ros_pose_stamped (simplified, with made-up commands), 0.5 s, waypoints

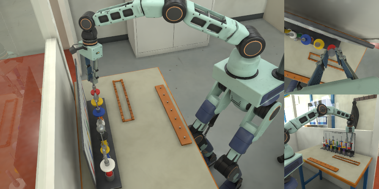R 603 -391 190, 13 2 -99, 25 -97 1, 28. Base. Camera 922 559 946, -39 -63 -67, -83 56 -4
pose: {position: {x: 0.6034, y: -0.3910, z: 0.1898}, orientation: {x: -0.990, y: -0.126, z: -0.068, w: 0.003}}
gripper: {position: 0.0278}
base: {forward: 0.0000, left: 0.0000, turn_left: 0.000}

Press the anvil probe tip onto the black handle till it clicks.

pose: {position: {x: 0.6035, y: -0.3898, z: 0.1865}, orientation: {x: -0.989, y: -0.128, z: -0.068, w: 0.003}}
gripper: {position: 0.0019}
base: {forward: 0.0001, left: -0.0003, turn_left: 0.000}
